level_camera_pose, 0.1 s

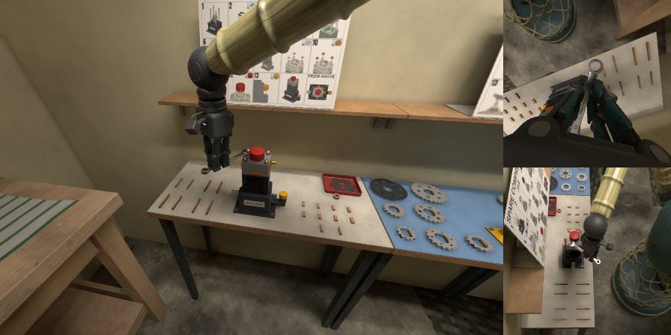R -93 291 448, -2 100 -1, -67 0 74, 12. Camera 508, 0 57 82, 100 0 0
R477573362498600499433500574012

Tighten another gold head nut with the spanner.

R477573363498600499433500574000
